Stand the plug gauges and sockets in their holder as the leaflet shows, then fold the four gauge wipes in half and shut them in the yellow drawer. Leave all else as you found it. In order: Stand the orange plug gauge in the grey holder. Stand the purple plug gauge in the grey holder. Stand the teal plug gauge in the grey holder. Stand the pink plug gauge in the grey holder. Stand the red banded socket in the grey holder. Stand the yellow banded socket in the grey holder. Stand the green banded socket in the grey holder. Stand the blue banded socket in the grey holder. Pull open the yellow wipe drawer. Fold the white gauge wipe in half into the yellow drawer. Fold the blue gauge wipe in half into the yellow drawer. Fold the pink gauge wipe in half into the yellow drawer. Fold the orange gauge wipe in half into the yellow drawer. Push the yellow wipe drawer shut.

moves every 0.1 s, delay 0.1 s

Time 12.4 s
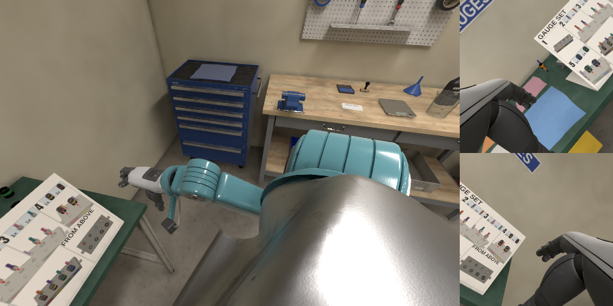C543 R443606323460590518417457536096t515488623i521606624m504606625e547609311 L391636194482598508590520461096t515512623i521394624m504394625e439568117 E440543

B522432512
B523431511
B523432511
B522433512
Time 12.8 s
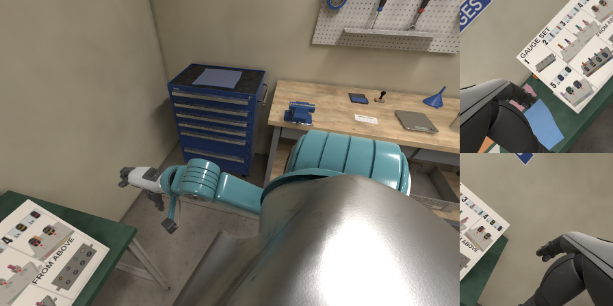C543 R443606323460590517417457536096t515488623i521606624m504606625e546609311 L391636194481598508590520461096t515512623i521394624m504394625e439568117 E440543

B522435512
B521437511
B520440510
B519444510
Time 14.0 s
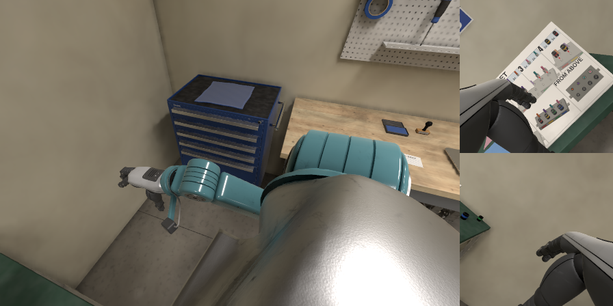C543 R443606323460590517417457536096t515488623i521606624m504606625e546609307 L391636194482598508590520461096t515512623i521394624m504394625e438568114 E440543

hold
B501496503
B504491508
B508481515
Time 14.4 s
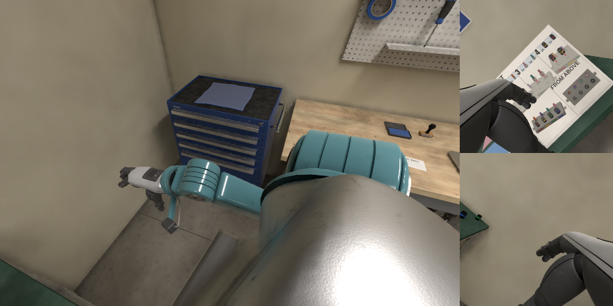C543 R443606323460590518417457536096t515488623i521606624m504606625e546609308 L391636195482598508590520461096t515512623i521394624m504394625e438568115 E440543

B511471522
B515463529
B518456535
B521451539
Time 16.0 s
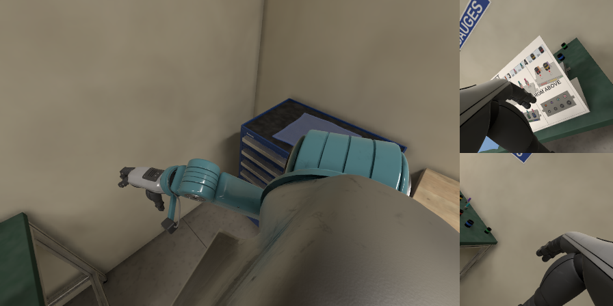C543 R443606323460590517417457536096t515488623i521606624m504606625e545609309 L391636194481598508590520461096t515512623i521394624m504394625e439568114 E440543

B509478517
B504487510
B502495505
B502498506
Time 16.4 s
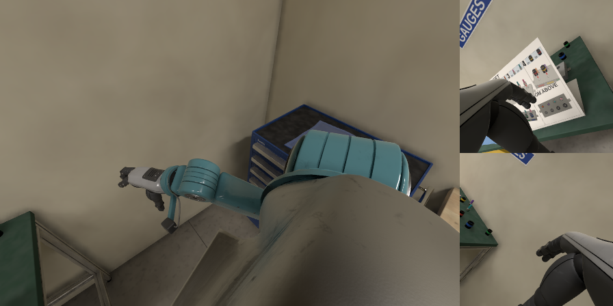C543 R443606323460590517417457536096t515488623i521606624m504606625e546609306 L391636194481598508590520461096t515512623i521394624m504394625e437568113 E440543

B505494513
B510489522
B514484530
B518480538
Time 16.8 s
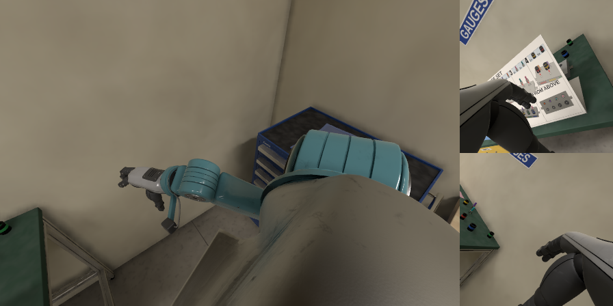C543 R443606323460590518417456536096t515488623i521606624m504606625e545609309 L391636194481598508590520461096t515512623i521394624m504394625e439568114 E440543

B521476545
B524473552
B527471558
B531468564
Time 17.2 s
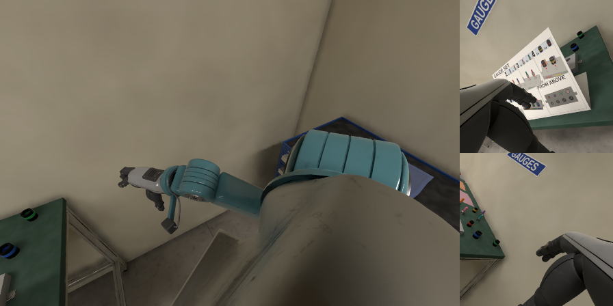C543 R443606323460590518417457536096t515488623i521606624m504606625e544609310 L391636194482598508590520461096t515512623i521394624m504394625e440568115 E440543

B533466569
B535464574
B536463577
B538461579
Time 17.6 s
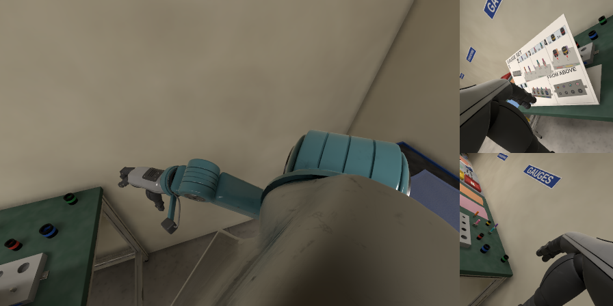C543 R443606323460590518417457536096t515488623i521606624m504606625e543609311 L391636194482598508590520461096t515512623i521394624m504394625e440568115 E440543

B539460581
B539460582
B539461582
B539461581
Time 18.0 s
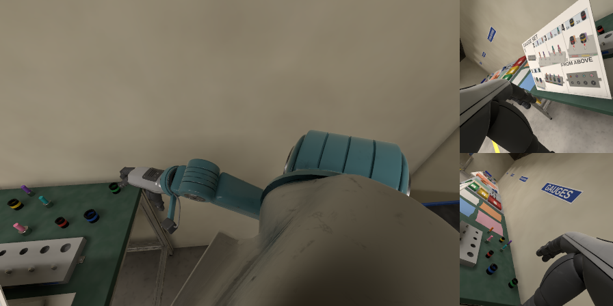C543 R443606323460590517417457536096t515488623i521606624m504606625e543609311 L391636194481598508590520461096t515512623i521394624m504394625e440568114 E440543

B538461579
B536462576
B535464573
B533466569
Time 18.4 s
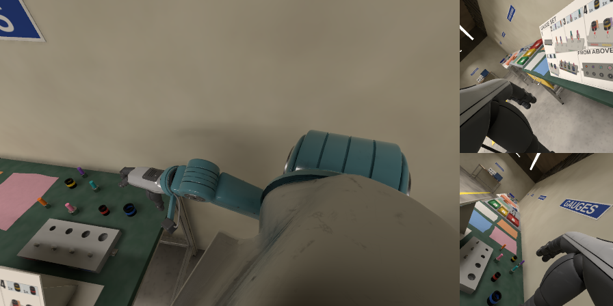C543 R443606323460590517417457536096t515488623i521606624m504606625e543609310 L391636194481598508590520461096t515512623i521394624m504394625e440568114 E440543

B530469564
B527471558
B524474552
B521477545
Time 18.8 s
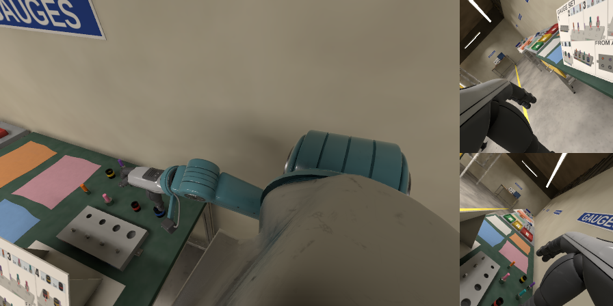C543 R443606323460590517417457536096t515488623i521606624m504606625e544609309 L391636194482598508590520461096t515512623i521394624m504394625e439568114 E440543

B517481538
B513485530
B510489522
B506493514
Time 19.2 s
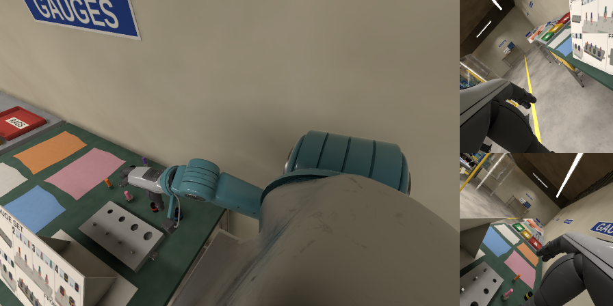C543 R443606323460590517417457536096t515488623i521606624m504606625e546609307 L391636194482598508590520461096t515512623i521394624m504394625e438568113 E440543

hold
hold
hold
hold
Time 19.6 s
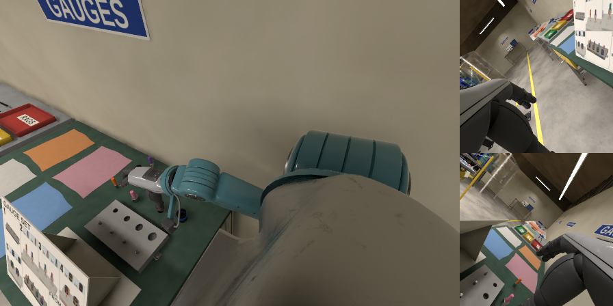C543 R443606323460590517417457536096t515488623i521606624m504606625e546609307 L391636194482598508590520461096t515512623i521394624m504394625e437568114 E440543

hold
E502500
E518502
E547506
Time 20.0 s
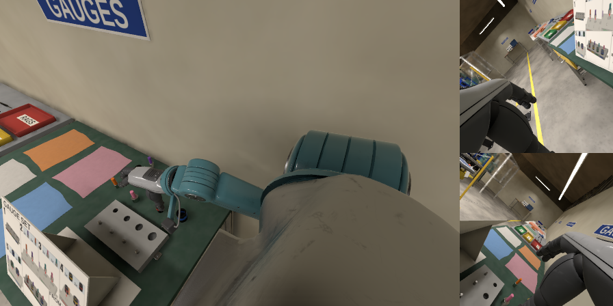C543 R444606323460590518418457536096t515488623i521606624m504606625e547609306 L391636195482598508590520460096t515512623i521394624m504394625e437568114 E440543

E581511
E606515
E616517
E607515
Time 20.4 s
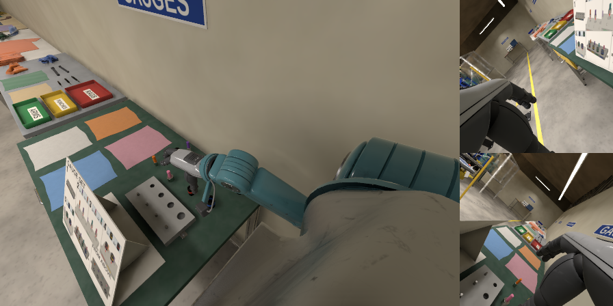C546 R479605337469590530435457562096t515488623i521606624m504606625e570608287 L386635234485598514571520432096t515512623i521394624m504394625e402567143 E460546

E581512
hold
hold
hold
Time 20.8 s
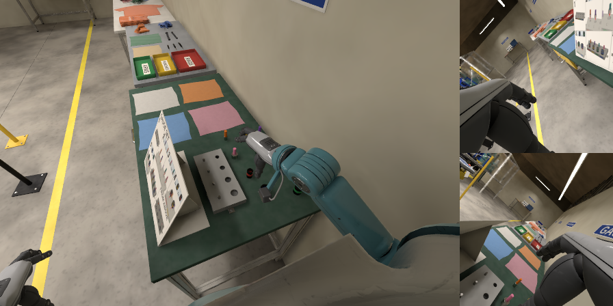C549 R516604339480590539459457580096t515488623i521606624m504606625e586607261 L394634272491598518545520413096t515512623i521394624m504394625e379566180 E479549

hold
hold
hold
hold
R500498519499501500500t500504501i500496501m500496500
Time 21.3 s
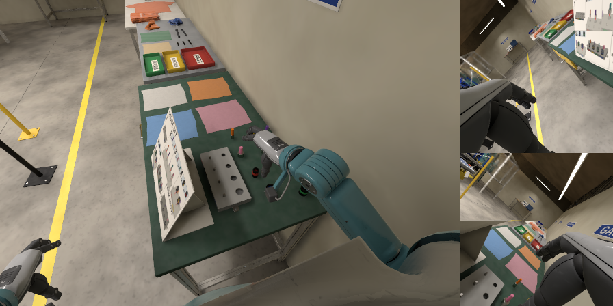C549 R518604339481590539460457580096t515488623i521606624m504606625e586607260 L395634274491598518544520412096t515512623i521394624m504394625e379566182 E480549

R500495538498503499500t500510501i500490501m500490500
R500494548498504499500t500510501i500488501m500488500
R500494547498503499500t500512500i500488500m500488500
R501494546498503499500t500512500i500489500m500488500
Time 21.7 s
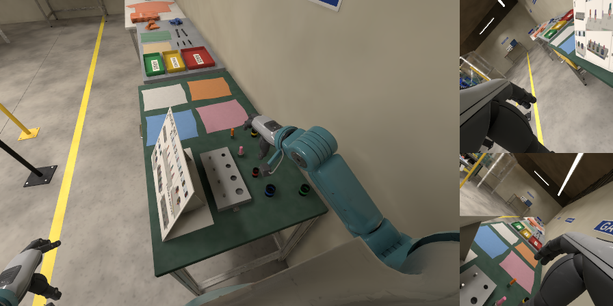C549 R518602356483591537462460583078t515500624i521592626m504594625e581605275 L395634274491598518544520412096t515512623i521394624m504394625e379566182 E480549

R501493546498504499500t500512500i500489500m500488500
R500494546498504500500t500513500i500489500m500488500
R500494546498503500500t500504500i500499500m500499500
R500494546499503499500t501512499i500493499m500497499
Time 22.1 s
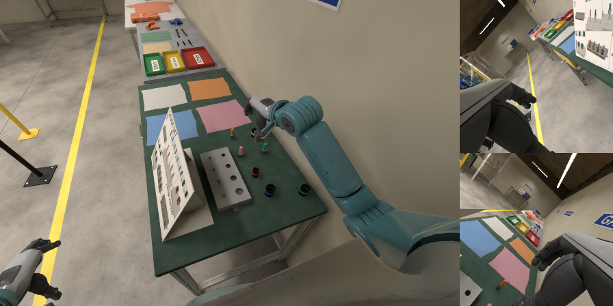C549 R518600375486593534466463587052t515513624i521580626m504581625e574600291 L395634274491598518544520412096t515512623i521394624m504394625e379566182 E480549

R500494546499503499500t500501500i500497500m500496500
R500494546498504499500t500502500m500495500
R500494544499504499500t500504500i500497500m500499500
R500496528500502500500t500514498i500491499m500497499
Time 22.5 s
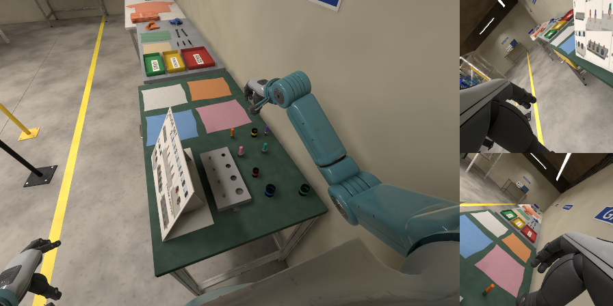C549 R518597394489594532470466589045t516518624i521577626m504578625e567592303 L395634274491598518544520412096t515512623i521394624m504394625e379566182 E480549

R500499510t500499500i500501500m500499500
Ri500503500
hold
hold
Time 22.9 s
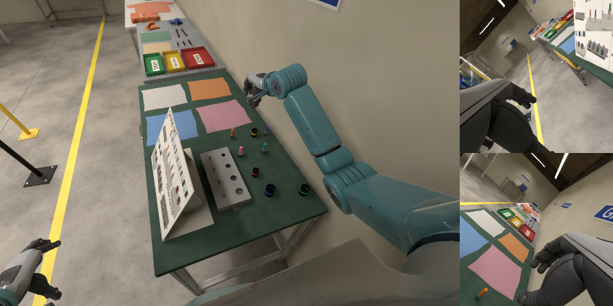C549 R518597397489594533471466589044t515518624i521576625m504577625e566591305 L395634274491598518544520412096t515512623i521394624m504394625e379566182 E480549

hold
hold
R502500499 B500500501
R504500499500501500500 B500500502
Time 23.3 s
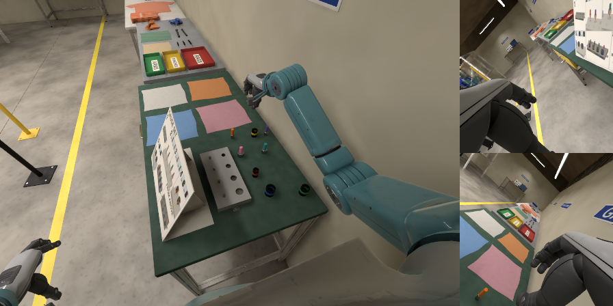C549 R518597397489594533471465589045t515517624i521577625m504577625e566591305 L395634274491598518544520412096t515512623i521394624m504394625e379566182 E480549

R506500499 B500500504
R508500499500502500500 B501500507
R510500498 B501500509
R512501497500502500500 B501500510
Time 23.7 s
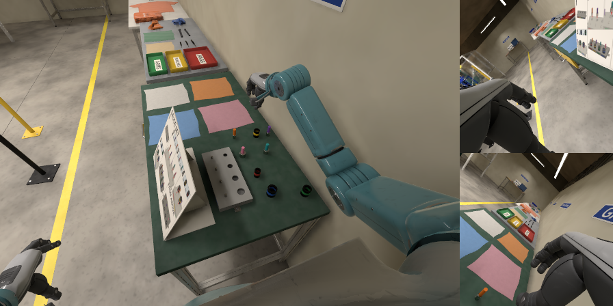C549 R521597396490594533473465590045t515517624i521577625m504577625e568592304 L395634274491598518544520412096t515512623i521394624m504394625e379566182 E480549

R515500496500503500500 B501499511
R518500496500503500500 B501499513
R519500496499503500500 B502499515
R520500495499503500500 B502500516
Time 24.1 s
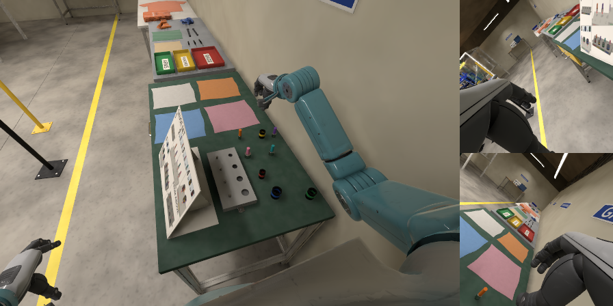C549 R528597395491594533476466591045t515517624i521577625m504577625e572593302 L395634274491598518544520412096t515512623i521394624m504394625e379566182 E480549

R521500494500504500500 B502500517
R523500493500504500500 B502499519
R525500492500504499500 B502499520
R527500492500505500500 B502499521
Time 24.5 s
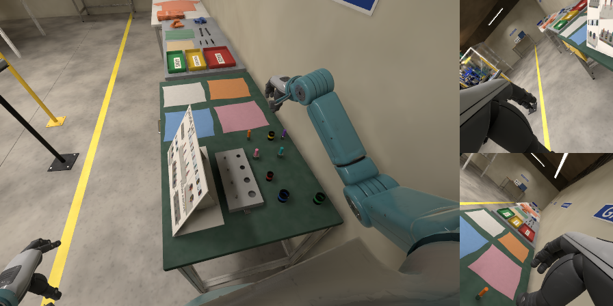C549 R538597392493594534481466592045t515517624i521577625m504577625e578594298 L395634274491598518544520412096t515512623i521394624m504394625e379566182 E480549

R527501491500505500500 B502499522
R527500490500505500500 B502499523
R528500489500505500500 B502499523
R529500489500505500500 B503499523
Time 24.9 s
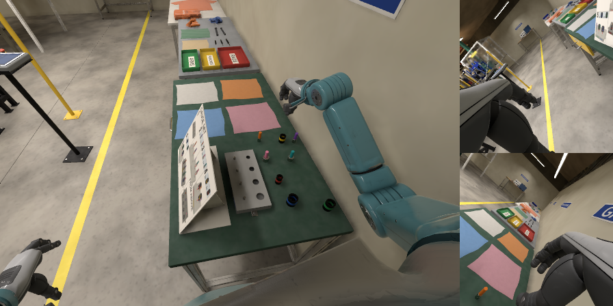C549 R550597388495594534488465593045t515517624i521577625m504577625e585595292 L395634274491598518544520412096t515512623i521394624m504394625e379566182 E480549

R529500488500505500500 B503499524
R528500488499505499500 B502499524
R528500487499506499500 B502499524
R528500486500506500500 B503499524
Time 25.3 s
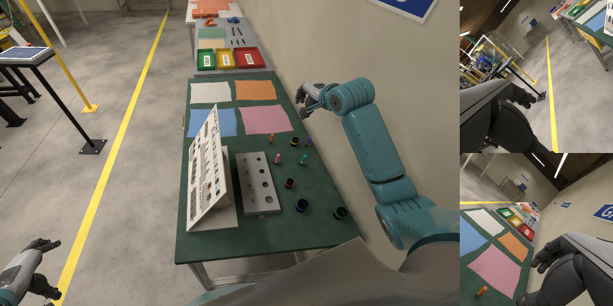C549 R562597383498594534495466594045t515517624i521577625m504577625e591596286 L395634274491598518544520412096t515512623i521394624m504394625e379566182 E480549

R527500486500505500500 B503499524
R526500486500505500500 B502499523
R526500486500505500500 B502500522
R525500485500505500500 B502500522
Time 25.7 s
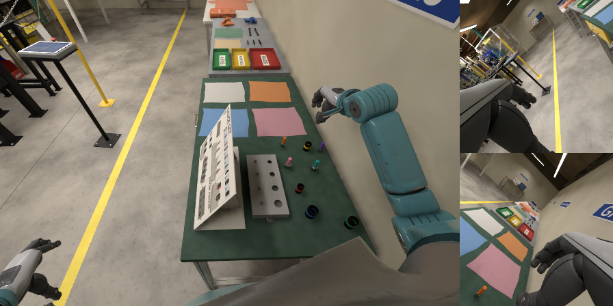C549 R573597377500594534502466594045t515517624i521577625m504577625e596596279 L395634274491598518544520412096t515512623i521394624m504394625e379565182 E480549

R523500485500504500500 B502499521
R521500486500504500500 B502499520
R521501487499504500500 B502499519
R519500487499504500500 B502499518
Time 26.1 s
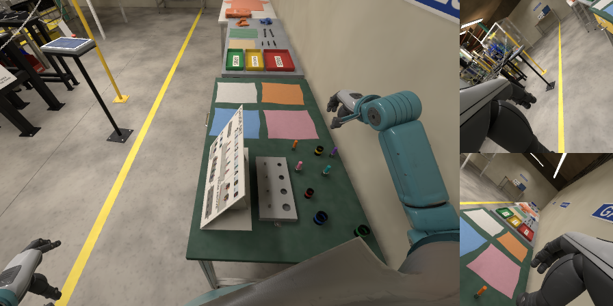C549 R582597371502594534508466594045t515517624i521577625m504577625e599597272 L395634274491598518544520412096t515512623i521394624m504394625e379565182 E480549

R517500488500504499500 B502499517
R516500489500504499500 B502500515
R514501490500503500500 B501500513
R512500491500502500500 B501499512
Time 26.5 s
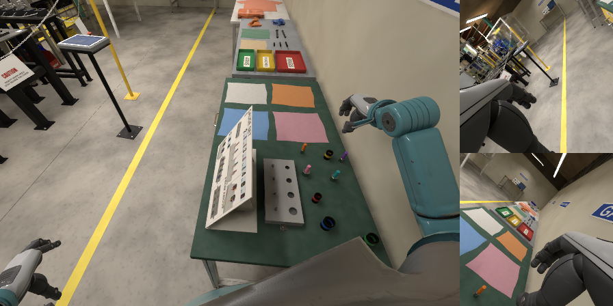C549 R589597366505594534513466593045t515517624i521577625m504577625e601597267 L395634274491598518544520412096t515512623i521394624m504394625e379566182 E480549

R511500492500502500500 B501499511
R509500493500502500500 B501500509
R507501495499502500500 B501500506
R504500496 B501500504
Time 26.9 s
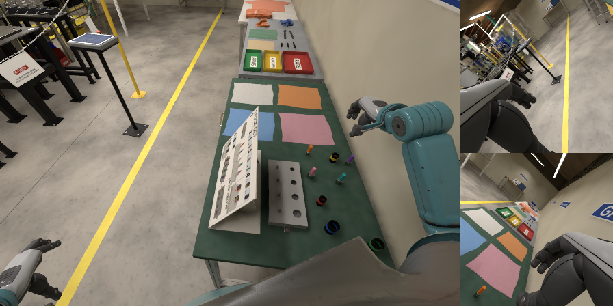C549 R593597363505594534515466593045t515517624i521577625m504577625e601597264 L395634274491598518544520412096t515512623i521394624m504394625e379566182 E480549

R503500498 B500500503
hold
hold
hold
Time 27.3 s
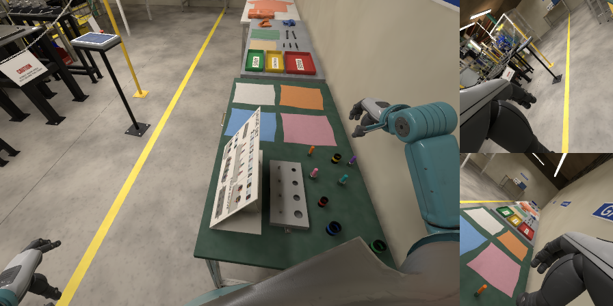C549 R594597363506594533516466593045t515517624i521577625m504577625e601597263 L395634274491598518544520412096t515512623i521394624m504394625e379566182 E480549

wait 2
R500503500 L500503500
R500508500e498509501 L500508500e504513496
R500514500e497517502 L500514500e505521494
R500519500e497523502 L500519500e505526495
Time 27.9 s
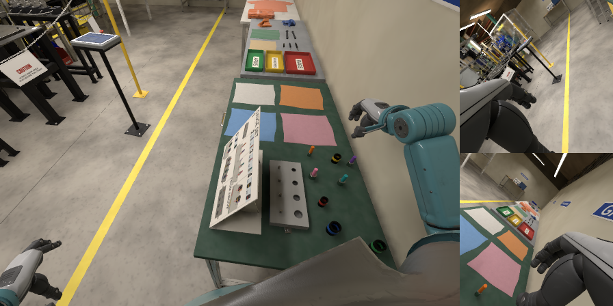C549 R594597363506594533516466593045t515517624i521577625m504577625e601599263 L395635274491598518544520412096t515512623i521394624m504394625e380568181 E480549

R500523500e496524500 L500523500e506529495
R500528500e495526498 L500528500e509534494
R500527500e496525499 L500527500e509532495
R500524500e498523500 L500524500e506528496
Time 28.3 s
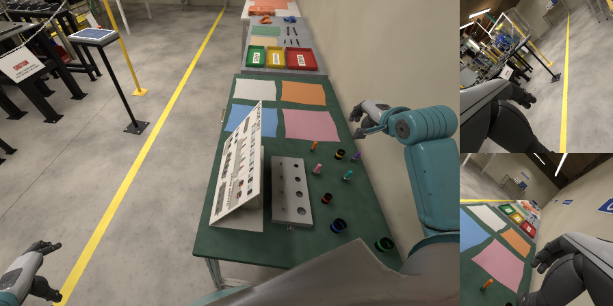C549 R594599361505594533515466593045t515517624i521577625m504577625e599600262 L395636273491598518544520412096t515512623i521394624m504394625e384572177 E480549

R500521500e499522501 L500521500e505526497
R500521500e499522501 L501522500e505526497
R500520500e499522502 L501521500e504525497
R500521500e499522502 L500521500e504525497
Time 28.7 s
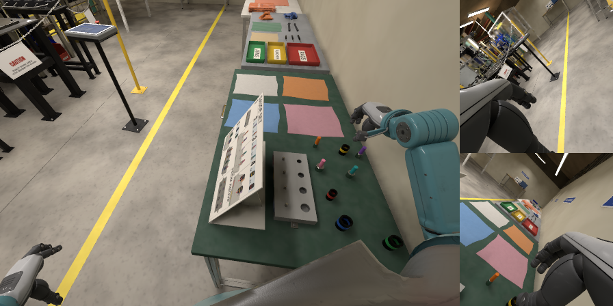C549 R595599360506594533516466593045t515517624i521577625m504577625e599600261 L396636271491598518544520412096t515512623i521394624m504394625e386574175 E480549

R500523500e498523501 L499521500e505526497
R500523500e498523501 L500522500e506527497
R500522500e499522501 L500522500e506527497
R500523500e498523501 L500524500e507528497
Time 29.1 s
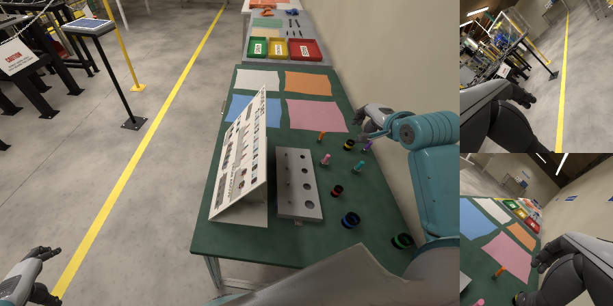C549 R595599358506594533515466593045t515517624i521577625m504577625e599601259 L397636269491598518544520412096t515512623i521394624m504394625e389576172 E480549

R500522500e498523501 L500522500e507527497
R500521500e499522502 L500521500e507527497
R500522500e499522501 L500522500e509528496
R500523500e498523501 L500523500e511530496
